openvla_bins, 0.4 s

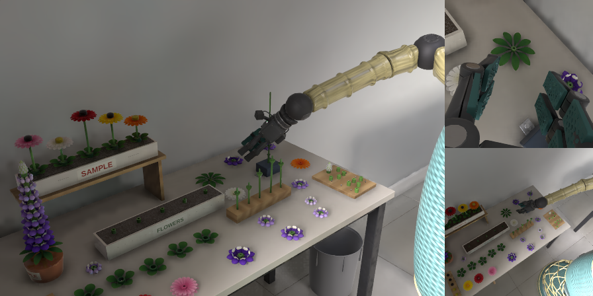R 86 4 1632, -67 58 46, 22 -44 87, 56. Camera 863, -2 -89 -45

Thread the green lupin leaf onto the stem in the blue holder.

68 155 141 128 128 128 127
